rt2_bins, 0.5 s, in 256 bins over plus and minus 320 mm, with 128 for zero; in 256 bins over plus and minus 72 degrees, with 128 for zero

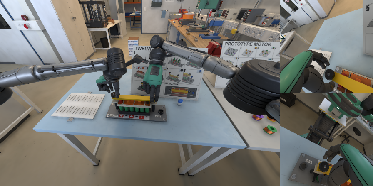R 494 -25 127, 1 -2 -100, -99 17 -1, 43, tips 15 18 124, 24 76 125, 6 76 125, -10 40 66, -22 39 60. L 491 177 129, 0 1 -100, -65 -76 -1, 44, tips 15 -17 124, 24 -76 125, 6 -76 125, -10 -40 66, -21 -39 60. Base. Head 6 35. Camera 143 10 451, 74 8 -67, 10 -99 -1

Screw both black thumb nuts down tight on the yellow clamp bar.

0 128 129 127 128 128 128 165 128 130 128 128 126 128 128 126 128 128 128 128 128 128 128 128 128 127 128 128 128 160 128 127 128 128 129 128 128 130 128 128 128 128 128 128 128 128 128 128 128 128
